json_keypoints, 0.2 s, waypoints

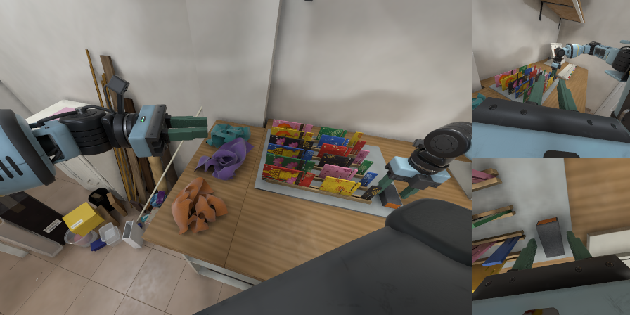R 300 -579 40, -1 2 -100, -58 -82 -1, 60. L 490 -62 285, -21 -98 -5, -98 21 1, 26. Base. Camera 190 -28 508, 64 -23 -73, -34 -94 0
{"right": {"points": [301.5, -581.0, 159.7, 322.9, -545.9, 40.0, 276.8, -611.5, 39.4]}, "left": {"points": [515.1, 55.6, 291.7, 467.1, -56.7, 285.6, 512.1, -66.4, 285.2]}, "base": [0.0, 0.0, 0.000]}

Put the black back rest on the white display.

{"right": {"points": [301.7, -581.6, 203.1, 323.1, -546.6, 83.4, 277.1, -612.1, 82.8]}, "left": {"points": [514.8, 55.7, 293.3, 466.9, -56.4, 285.7, 511.9, -66.2, 285.4]}, "base": [0.0, 0.1, 0.000]}
